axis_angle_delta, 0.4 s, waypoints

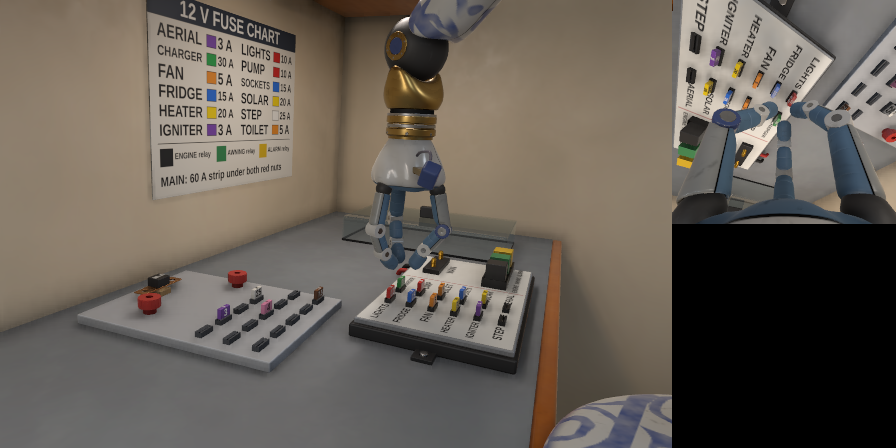R 461 -96 84, 0 -1 -100, 96 27 -1, 17, tips 0 -17 146, 14 9 146, -14 8 146. Base. Camera 145 435 254, 61 -76 -21, -77 -63 5

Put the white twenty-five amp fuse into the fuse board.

position: 12.6 9.5 -0.3; rotation: 0.17 -0.53 0.83 1.3; gripper: 1.9; thumb: 0.0 -0.1 0.0; index: 0.1 0.0 0.0; middle: 0.0 0.0 0.0
base: 0.0 0.0 0.0
